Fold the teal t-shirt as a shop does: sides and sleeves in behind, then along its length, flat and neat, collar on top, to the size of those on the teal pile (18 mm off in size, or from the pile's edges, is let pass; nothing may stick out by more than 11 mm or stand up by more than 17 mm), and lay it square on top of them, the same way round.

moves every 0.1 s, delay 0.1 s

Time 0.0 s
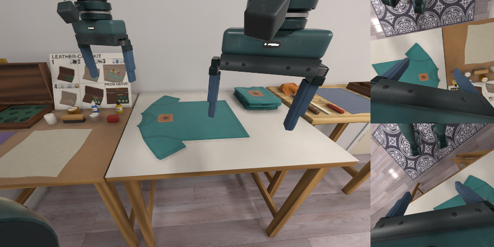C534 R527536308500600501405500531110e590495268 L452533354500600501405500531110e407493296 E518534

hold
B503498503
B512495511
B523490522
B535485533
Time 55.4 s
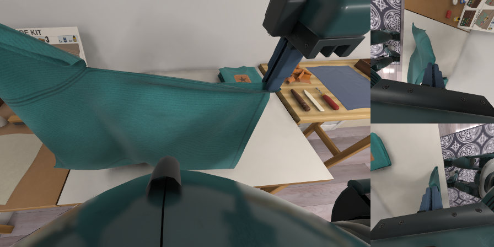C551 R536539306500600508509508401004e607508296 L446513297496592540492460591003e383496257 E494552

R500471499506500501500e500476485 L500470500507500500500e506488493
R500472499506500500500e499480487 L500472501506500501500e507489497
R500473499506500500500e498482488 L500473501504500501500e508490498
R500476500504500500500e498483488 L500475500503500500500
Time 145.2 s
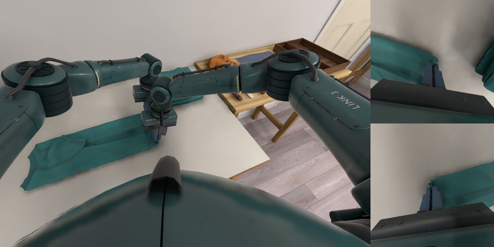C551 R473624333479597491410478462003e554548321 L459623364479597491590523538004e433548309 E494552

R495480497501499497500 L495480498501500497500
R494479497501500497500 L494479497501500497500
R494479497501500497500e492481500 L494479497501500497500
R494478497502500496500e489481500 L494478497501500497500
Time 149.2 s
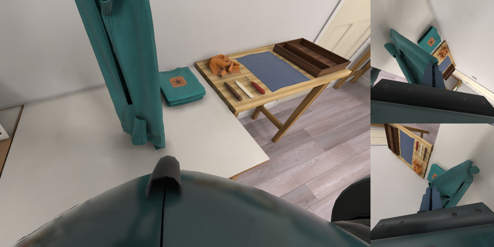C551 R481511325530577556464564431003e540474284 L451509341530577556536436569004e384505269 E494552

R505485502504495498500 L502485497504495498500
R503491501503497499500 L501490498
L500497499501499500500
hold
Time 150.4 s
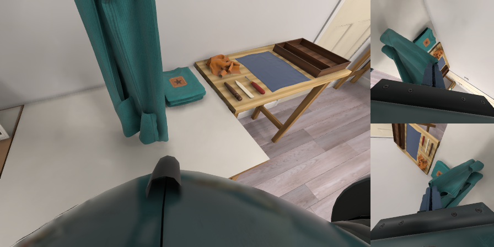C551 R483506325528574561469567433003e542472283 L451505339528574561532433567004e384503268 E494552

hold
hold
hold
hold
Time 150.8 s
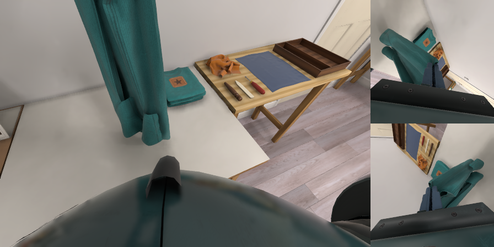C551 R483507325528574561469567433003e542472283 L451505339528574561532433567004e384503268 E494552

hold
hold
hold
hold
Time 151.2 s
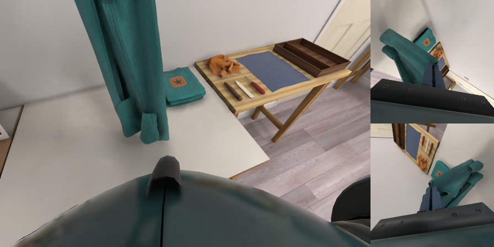C551 R483507325528574561469567433003e542472283 L451505340528574561532433567004e384503268 E494552

hold
hold
hold
hold
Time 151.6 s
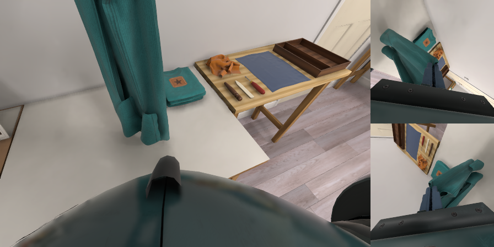C551 R483507325528574561469567433003e542472283 L451505339528574561532433567004e384503268 E494552

hold
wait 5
B497500504
B487498516
R500499498 B471496533
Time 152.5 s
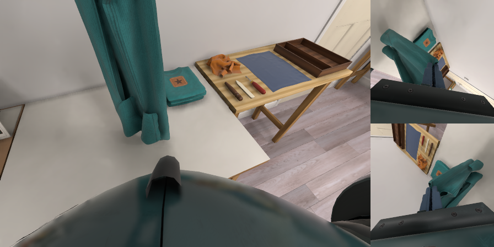C551 R483507325528574561469567433003e542472282 L451506340528575560532434568004e384503268 E494552

B457494549
B449492559
B446491562
B448492560
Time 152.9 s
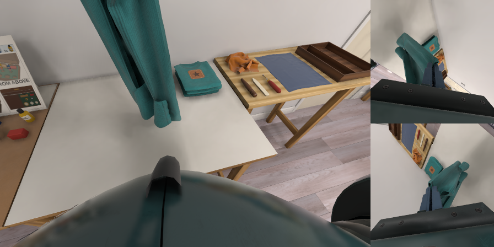C551 R483506325528574561469567433003e542472283 L451505339528574561531433567004e384503268 E494552

B456493552
B468495538
R501501503499500500500 B484498519
L501502504
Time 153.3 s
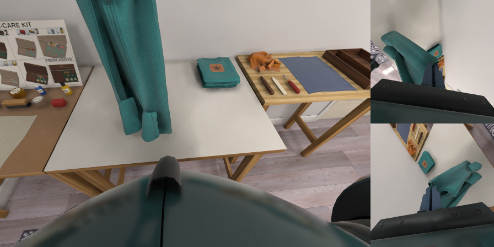C551 R483506325528574561469567433003e542472284 L451505339528574561531433567004e384503269 E494552

hold
hold
hold
hold
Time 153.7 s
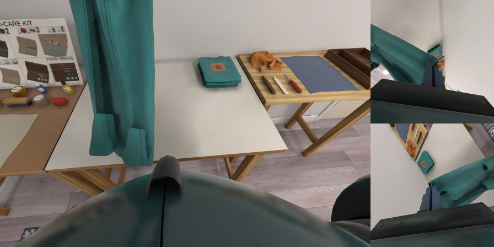C551 R483506325528574560469567433003e542472283 L451505340528574561532433567004e384503269 E494552

hold
hold
hold
hold
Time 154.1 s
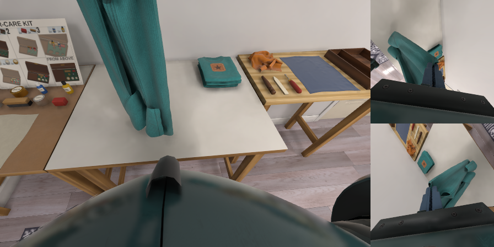C551 R483506325528574561469567433003e542472283 L452505340528574561532433567004e384503268 E494552

hold
hold
hold
hold
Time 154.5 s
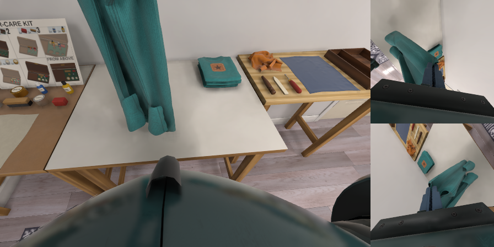C551 R483506325528574561469567433003e542472283 L452505340528574561532433567004e384503268 E494552

hold
hold
hold
hold
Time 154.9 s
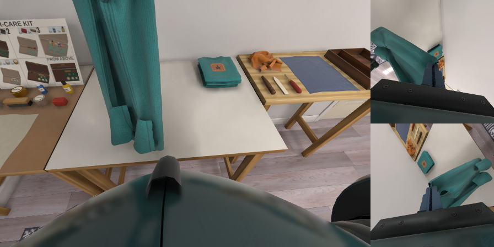C551 R483506325528574561469567433003e542472283 L451505340528574561532433567004e384503268 E494552

hold
hold
hold
hold
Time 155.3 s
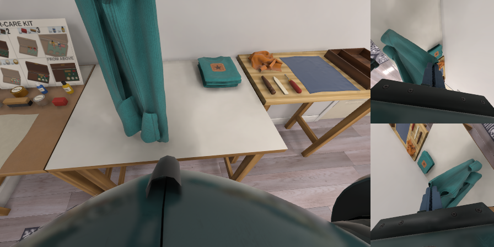C551 R483506325528574561469567433003e542472283 L451505340528574561532433567004e384503268 E494552

hold
hold
hold
hold
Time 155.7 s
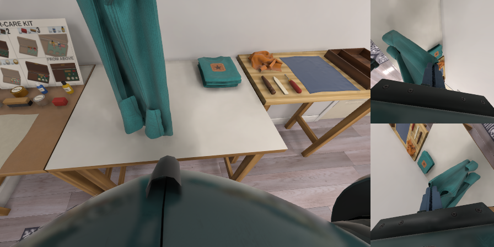C551 R483506325528574561469567433003e542472283 L451505340528574561532433567004e384503268 E494552

hold
hold
hold
hold
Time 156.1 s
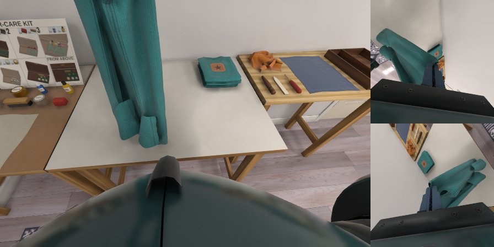C551 R483506325528574561469567433003e542472283 L452505340528574561532433567004e384503268 E494552

hold
hold
hold
hold
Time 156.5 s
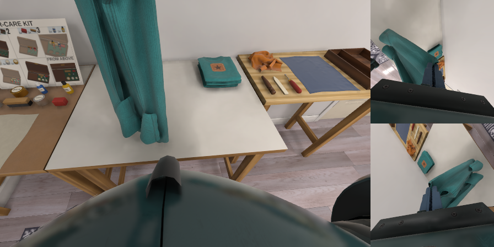C551 R483506325528574561469567433003e542472283 L452505340528574561532433567004e384503268 E494552

hold
hold
hold
hold
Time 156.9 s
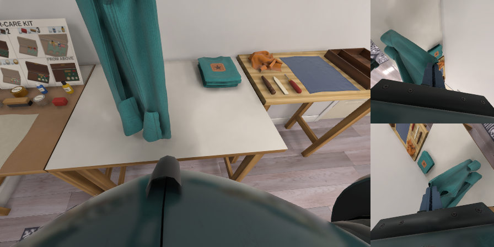C551 R483506325528574561469567433003e542472283 L452505340528574561532433567004e384503268 E494552

hold
hold
hold
hold
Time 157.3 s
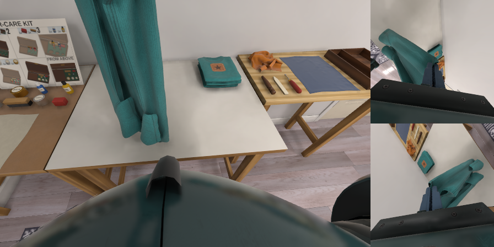C551 R483506325528574561469567433003e542472283 L452505340528574561532433567004e384503268 E494552

hold
hold
hold
hold
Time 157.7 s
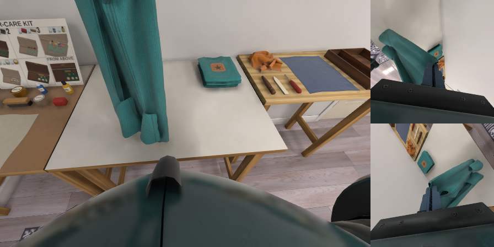C551 R483506325528574561469567433003e542472283 L452505340528574561532433567004e384503268 E494552

hold
hold
hold
hold
hold
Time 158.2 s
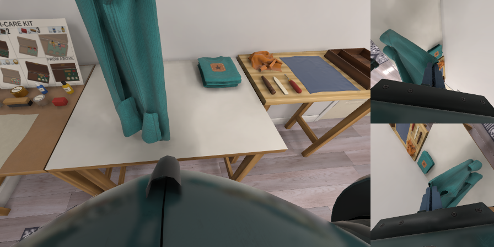C551 R483506325528574561469567433003e542472283 L452505340528574561532433567004e384503268 E494552

hold
hold
hold
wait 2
R503500497499498500500 L502500496499498500500
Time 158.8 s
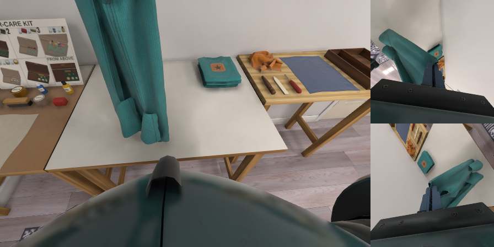C551 R483506325528574561469567433003e542472283 L452505340528574561532433567004e384503268 E494552

R507500495498496501500 L505500491498496500500
R510500493498496501500 L508499488498496501500
R510500493498496501500 L508499488497496501500
R509499492497495501500 L507499487497495501500
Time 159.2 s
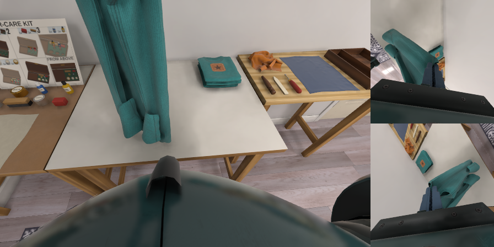C551 R486506322524576560472565429003e548472284 L454505335524577560528436571004e386501269 E494552

R510499492497494501500 L508499486497494501500
R512500492497494501500 L509499485497494501500
R512500491496494501500 L510500485497494501500
R512501491496494501500 L510500484496494501500
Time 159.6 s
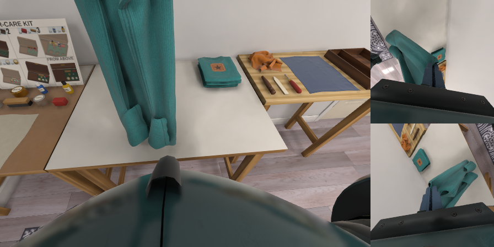C551 R491506319517580558477561424003e556472285 L458505329517579558522439576004e388497269 E494552

R512501491496494501500 L510501484496493501500
R513501492496493501500 L511501484496493501500e510486498
R513501491496493500500 L511501484496493501500
R513502491496493500500 L511501483496493501500
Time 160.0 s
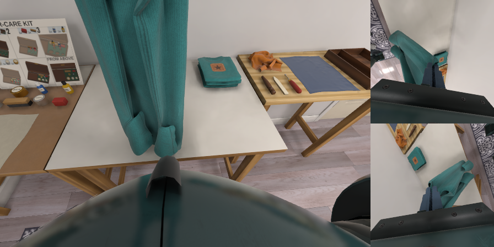C551 R497507315510583555484556419003e565473286 L463506322510583555515444582003e393491268 E494552

R512503492495493501500e520504500 L512502483496493501500
R513503493495493501500 L512503484495493500500
R513503493496493500500 L512503485495493500500
R512504493496493500500 L511503485496493500500
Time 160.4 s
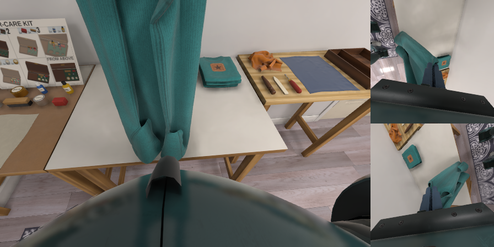C551 R502508312504586550493550414003e574475286 L468507315504586550507450586003e398486269 E494552

R511504493496494500500 L511504485496494500500
R511504494496494500500 L511504486496494500500
R511504494496494500500 L511504487496494500500
R510504495496494500500 L510504488496494500500e511490498
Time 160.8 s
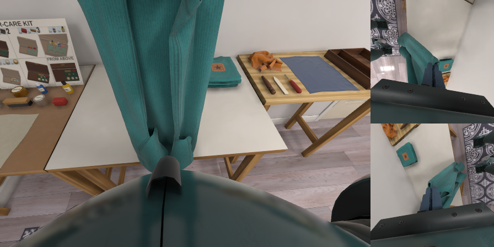C551 R507510309499589545501545411003e581478288 L473508308499589545498455589003e403483269 E494552

R509504495496494499500 L509504489496494500500
R508503495496495499500 L509503489497495500500
R507503496497496500500 L507503491497496500500
R504502498 L504502495
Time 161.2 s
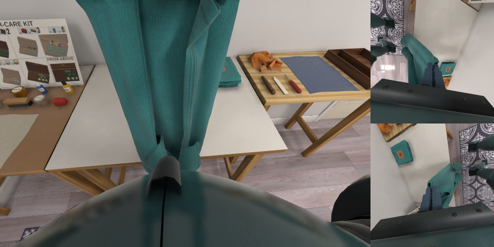C551 R511511307496591541508541409003e586481289 L477510304496591541492459591003e407480269 E494552

hold
hold
hold
L500499500500499500500
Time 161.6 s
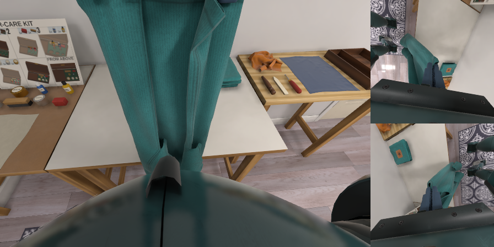C551 R511512307496591540509541409003e586481289 L477510304496591540491460591003e408479269 E494552

hold
L500500500
hold
hold
